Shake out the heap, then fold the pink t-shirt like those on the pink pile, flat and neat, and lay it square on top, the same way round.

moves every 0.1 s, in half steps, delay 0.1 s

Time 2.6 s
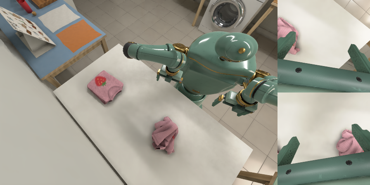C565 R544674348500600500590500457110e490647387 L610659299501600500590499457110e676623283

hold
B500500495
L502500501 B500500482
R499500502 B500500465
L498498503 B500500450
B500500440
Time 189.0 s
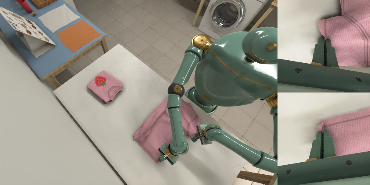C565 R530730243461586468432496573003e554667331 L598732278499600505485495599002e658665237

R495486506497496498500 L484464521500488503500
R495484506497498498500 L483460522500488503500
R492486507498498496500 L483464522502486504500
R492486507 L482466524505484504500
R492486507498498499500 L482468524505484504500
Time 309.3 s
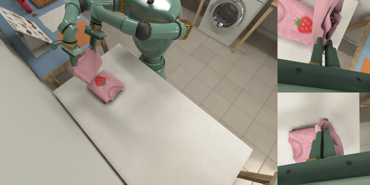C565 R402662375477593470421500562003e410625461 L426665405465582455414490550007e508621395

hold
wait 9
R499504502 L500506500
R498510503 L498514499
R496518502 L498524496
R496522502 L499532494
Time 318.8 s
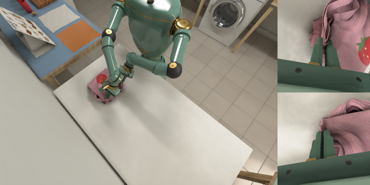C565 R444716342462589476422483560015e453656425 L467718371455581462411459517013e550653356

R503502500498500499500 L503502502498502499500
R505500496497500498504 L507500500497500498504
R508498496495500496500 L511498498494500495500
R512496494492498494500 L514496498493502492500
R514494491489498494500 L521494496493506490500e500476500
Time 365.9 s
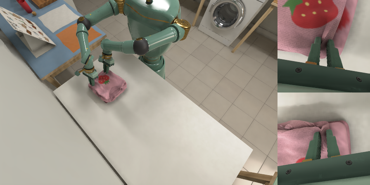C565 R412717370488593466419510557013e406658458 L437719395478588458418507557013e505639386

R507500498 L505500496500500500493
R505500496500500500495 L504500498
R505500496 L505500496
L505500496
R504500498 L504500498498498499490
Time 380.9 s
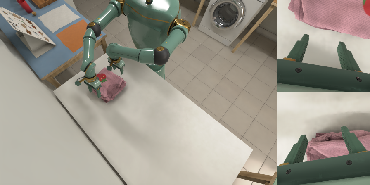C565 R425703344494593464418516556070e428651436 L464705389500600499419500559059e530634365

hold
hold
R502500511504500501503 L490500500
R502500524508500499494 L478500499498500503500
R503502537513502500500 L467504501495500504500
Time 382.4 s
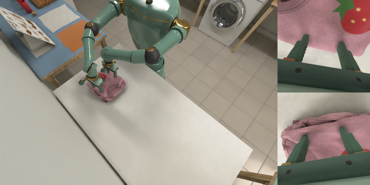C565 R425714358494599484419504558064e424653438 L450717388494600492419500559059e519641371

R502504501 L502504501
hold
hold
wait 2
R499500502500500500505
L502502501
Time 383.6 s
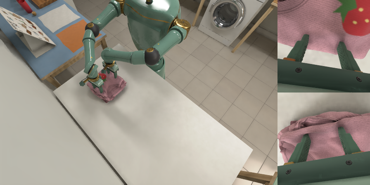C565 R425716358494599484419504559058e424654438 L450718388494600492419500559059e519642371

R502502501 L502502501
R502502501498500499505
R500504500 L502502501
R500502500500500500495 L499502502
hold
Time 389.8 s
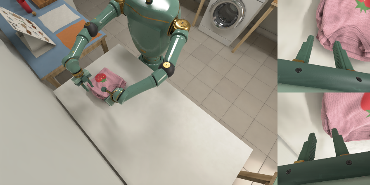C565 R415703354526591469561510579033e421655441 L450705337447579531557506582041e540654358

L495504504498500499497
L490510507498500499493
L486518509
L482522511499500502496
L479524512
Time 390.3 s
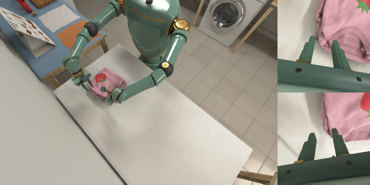C565 R415703354526591469560510579033e421655441 L448708338447579531557506582034e538655358

L480524513
L481524516
L482522514
L486518512
L491514508
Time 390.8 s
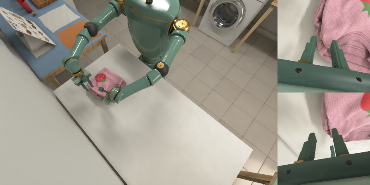C565 R415703354526591469560510579033e421655441 L442715342447579531557507582030e532660362

L495506504
hold
hold
L502498501
hold
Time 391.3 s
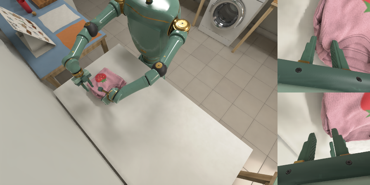C565 R415703354526591469560510579033e421655441 L441717343447579531557507582030e531661362

L502498501500500500490
hold
L500496500501500498482
hold
L498496499
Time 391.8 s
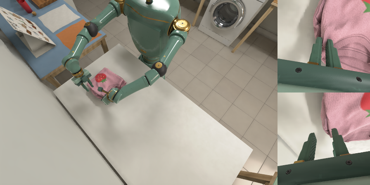C565 R415703354526591469560510579033e421655441 L441716343447579531557506582010e531661363

hold
L500498500500500500495
L500498500500500500495
hold
hold
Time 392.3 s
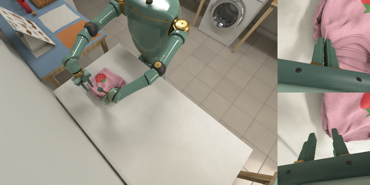C565 R415703354526591469560510579033e421655441 L441716342447579531557506582004e530660363

hold
L502500501500500500490
hold
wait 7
L502492501
L502484501
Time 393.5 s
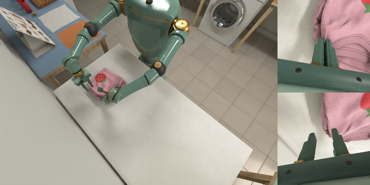C565 R415703354526591469560510579033e421655441 L441716342447579531557506582003e530660363

L503476502497500500500
L505474506
L507472508502500501500
L507472510506502502500
L509474512507504500500
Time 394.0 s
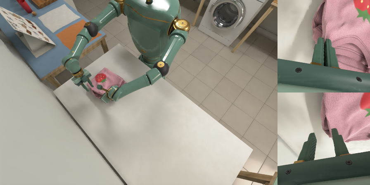C565 R415703354526591469560510579033e421655441 L442709344447578532557506582003e534657361

L511476516509504502500
L510476520510502500500
L512478521510502500500
L511482518507502500500
L509486514504502501500
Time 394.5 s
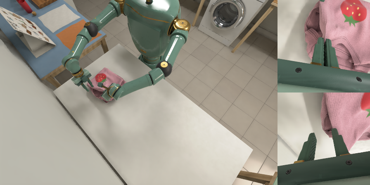C565 R415703354526591469560510579033e421655441 L444704348447575539559500581003e538655359

hold
hold
hold
L502500501502500501500
hold
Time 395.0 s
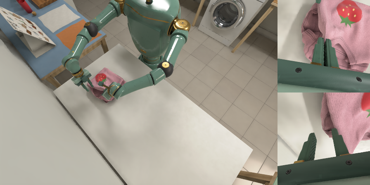C565 R415703354526591469560510579033e421655441 L445703349447575540559499581003e539655358

L502498501
hold
hold
R504504498 L502498504
R506512495500500500503 L504496505
R510518493 L505494506
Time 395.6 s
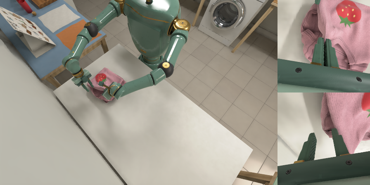C565 R416704354526591469560510579035e422656440 L445703349447574540559499581003e540655358

R513522492499500502496 L507494508
R514526491 L507494508503502500500
R514528491 L507496508
R512528491498500499500 L507496508
R512528491 L506496509503500500500
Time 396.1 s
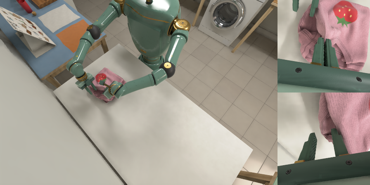C565 R419711351526591468560511579031e426660438 L447702351447574541560498580003e542654357

R512528494 L506494509506502499500
R512528494 L506494509508502499500
R509522494 L504496508507502500500
R505516496 L504498505504502501500
R503508500 L503498502
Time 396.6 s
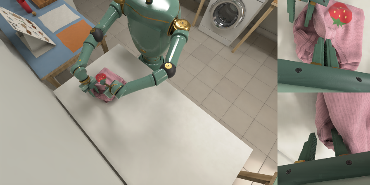C565 R421718349526591468560511579031e430662435 L448701353448572546561494579003e542655357

hold
hold
hold
R499502502502500501505
R496506502 L500498503
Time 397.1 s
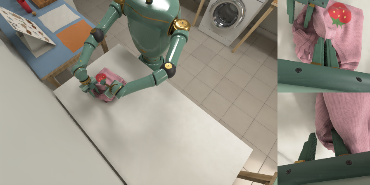C565 R421719349526591468560511579031e430663435 L448701353448572546561494579003e542655357

R496506502
R496508505500500500489
R500508507
R503508510502502501481
R504508508
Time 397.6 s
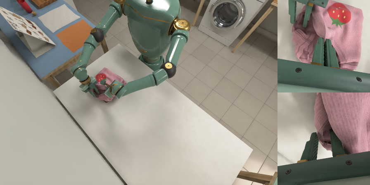C565 R421719350525591468561510579016e429663436 L448701353448572546561494579003e542655357

R506506509500500500492
R506504509
R504500508500500500495
R505498506
R505496504
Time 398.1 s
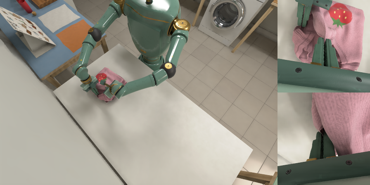C565 R422720352525592469561510579002e425665439 L448701353448572546561494579003e542655357

R503496502
hold
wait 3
R502492501
R502484501500498500500
R503480502
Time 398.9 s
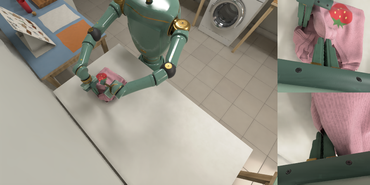C565 R423718352525592469561510579002e424664440 L448701353448572546561494579003e542655357

R506478505498498499500
R512480507
R517484510
R520490513
R521494516
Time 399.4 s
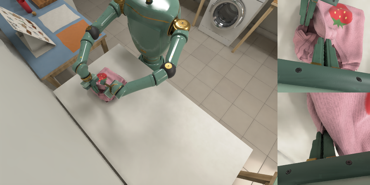C565 R426714354526591468560511579002e420663443 L448701353448572546561494579003e542655357

R522500517
R521504516
R519506512
R513506510500500500500
hold
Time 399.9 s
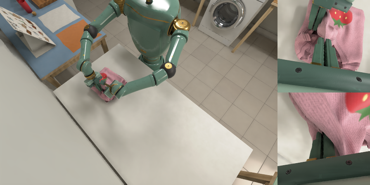C565 R431715357526591468560511579002e416665447 L448701353448572546561494579003e542655357

hold
hold
hold
L502498501
R502500504 L506500505
R504500505 L511502508
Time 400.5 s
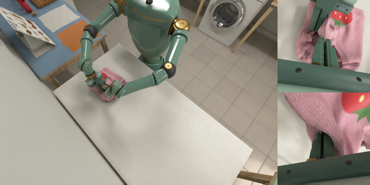C565 R431715358526591468560511579002e416665447 L448701353448572546561494579003e543655357

R504500508 L516504512
R504502508 L519506514498500499500e526494492
R504502508 L519508514493498502500
R505500506 L516510515488494506500
R504500505 L515514514485494506500
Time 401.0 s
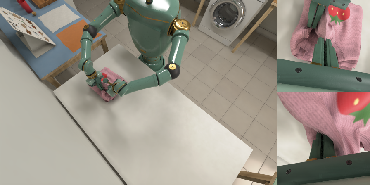C565 R432716359526591468560511579002e415666448 L452703356447573544560496580003e549654355

R502502504 L512514514485494506500
R502502504 L509512512488494506500
L506510509492496504500
L504504505496498502500
L502500504497500500500
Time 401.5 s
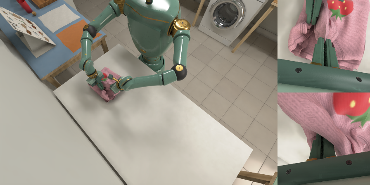C565 R432716360526591468560511579002e414666449 L455707359441574532556509583003e557655353

hold
hold
L502500504496498502500
L507502508492496507500
L510504513488494509500
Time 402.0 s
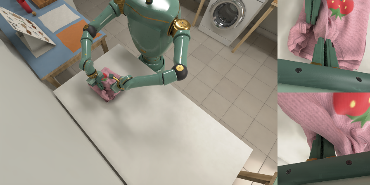C565 R432716360526591468560511579002e414666449 L455707360440574530555511583003e558654353

L514508515487492510500
L512510517491496508500
L514514515496498505500
L510514513
L508512509500500500514
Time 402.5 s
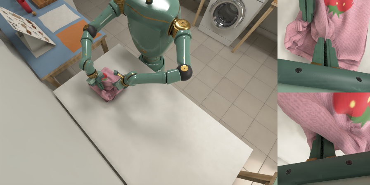C565 R432716360526591468560511579002e414666449 L458710364434572521550522584003e565655352

L505506506500500500509
L502500504500500500519
L503498502
L504496501
L506492499
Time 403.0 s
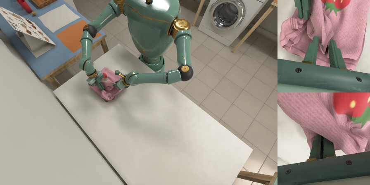C565 R432716360526591468560511579002e414666449 L459711365434572521550522584022e566655352

L507490498
L506492499
hold
hold
hold
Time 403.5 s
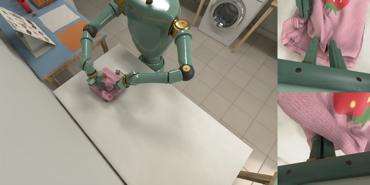C565 R432716360526591468560511579002e414666449 L460709364434572521550522584022e567654352

L510488497
L517476490497500500505
L525468483
L525470476501502498500
L513480465508504499500
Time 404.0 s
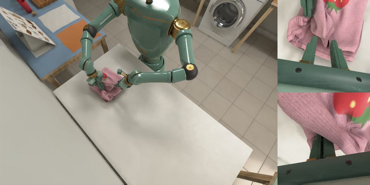C565 R432716360526591468560511579002e414666449 L464705361434572520550523583027e570652352

L498488456514506498500
L484494451517508498500
L474496448517506498504
L468502456515506496500
L465508467512506497500
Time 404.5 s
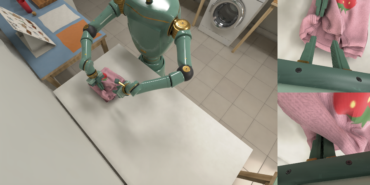C565 R432716360525591468560511579002e414666449 L460703348437570535556509582031e562656352

L462520474511504498500
L463532480510504497503
L468532486507502498500
L476524492506500499500
L487514498
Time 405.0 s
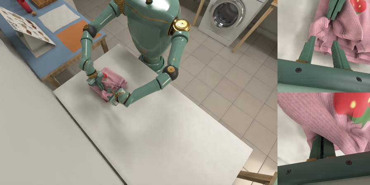C565 R432716360526591468560511579002e414666449 L451709343440567544559500581034e545661357

hold
hold
hold
hold
L498502503
L495506506
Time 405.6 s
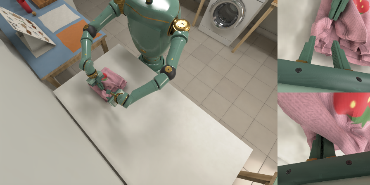C565 R432716360526591468560511579002e414666449 L451710343440567544559500581034e544662357

L490512510
L488516513
L488518516500502500500
L488518516
L486518515
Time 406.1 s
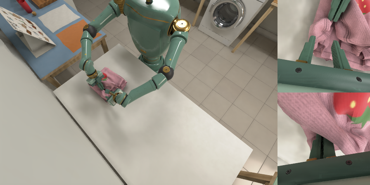C565 R432716360526591468560511579002e414666449 L447715346440567544559500580034e540664359

L488518513
L486518515
L486518515
L490516510
L494510508
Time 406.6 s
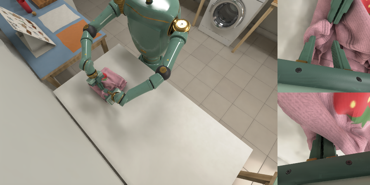C565 R432716360526591468560511579002e414666449 L444720349440567544559500580034e537667361

L496504505
hold
hold
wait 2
L500500503500498500490
L501502506500498500490
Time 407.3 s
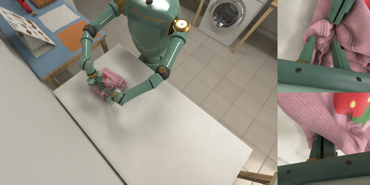C565 R432716360526591468560511579002e414666449 L443721350440567544559500580034e537668361

L502502504500500500490
L500502503501500498490
L500502503501500498490
L500502503500502500503
L500502503498502499494
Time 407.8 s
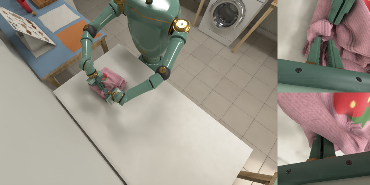C565 R432716360526591468560511579002e414666449 L443721350440567544559500581015e537668361

hold
L500500503500500500500
hold
hold
L500502503500500500495
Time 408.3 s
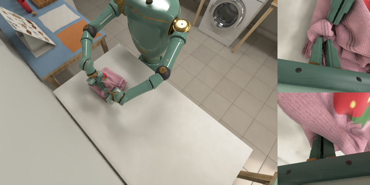C565 R432716360526591468560511579002e414666449 L443721350440567544559500581009e537668361

hold
hold
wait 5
L500496500
L500492500
L503488500
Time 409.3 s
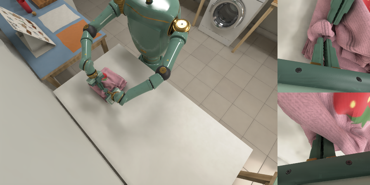C565 R432716360526591468560511579002e414666449 L443720350440567544559500581004e538667361

L505484496
L510484493
L516488489501500498500
L517492490
L518496493
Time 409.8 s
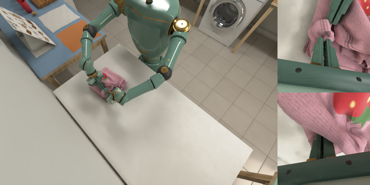C565 R432716360526591468560511579002e414666449 L446717348440567544559499581004e540666359

L518498493
L519500492
L516500495
L512500497
L507500498
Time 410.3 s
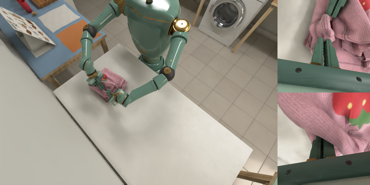C565 R432716360526591468560511579002e414666449 L450717347440567544559499581004e543666358

hold
hold
hold
L499502502497500500500
L499506502
L498508503
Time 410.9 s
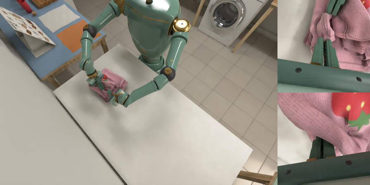C565 R432716360526591468560511579002e414666449 L450718346440567544559500581004e544666358

L498508503500500500514
L498506503500500500507
L499504502500500500512
hold
L500498503499500502506
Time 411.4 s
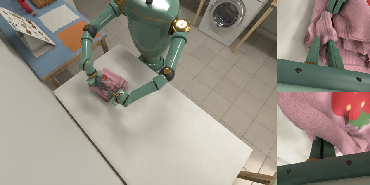C565 R432716360526591468560511579002e414666449 L450720347440567544559500581022e543667358

hold
L502496501500500500500
L504492498
L505488496
L507490498
